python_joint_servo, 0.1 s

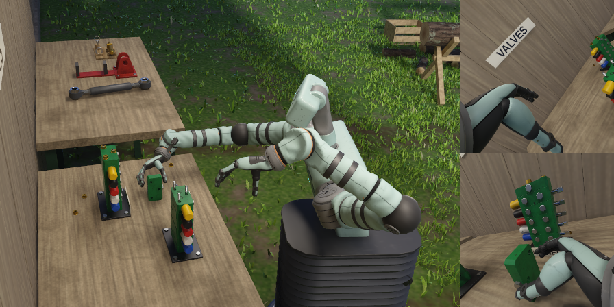R joints 65 51 -35 65 138 -61 21, 679 -166 63, -22 85 -47, 97 25 0, 69, tips 13 0 105, 20 80 105, 6 83 105. L joints 81 136 -24 118 136 -73 49, 421 362 400, 33 0 -94, -94 0 -33, 81, tips 13 11 103, 20 -88 105, 5 -90 105. Torso joints 121. Base. Camera 519 1482 1157, -6 -86 -51, -100 4 4
right.servo_j([1.142, 0.887, -0.603, 1.128, 2.411, -1.060, 0.374])
right.gripper.move(0.069)
right.move_thumb(0.013, 0.000, 0.105)
right.move_index(0.020, 0.080, 0.105)
right.move_middle(0.006, 0.083, 0.105)
left.servo_j([1.412, 2.381, -0.423, 2.060, 2.371, -1.278, 0.862])
left.gripper.move(0.081)
left.move_thumb(0.013, 0.011, 0.103)
left.move_index(0.020, -0.088, 0.105)
left.move_middle(0.005, -0.090, 0.105)
torso.move(0.121)
base.move(0.000, 0.000, 0.000)

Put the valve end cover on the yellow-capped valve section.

right.servo_j([1.125, 0.872, -0.613, 1.159, 2.378, -1.017, 0.375])
right.gripper.move(0.061)
right.move_thumb(0.013, 0.004, 0.105)
right.move_index(0.020, 0.075, 0.105)
right.move_middle(0.006, 0.079, 0.105)
left.move_index(0.020, -0.089, 0.104)
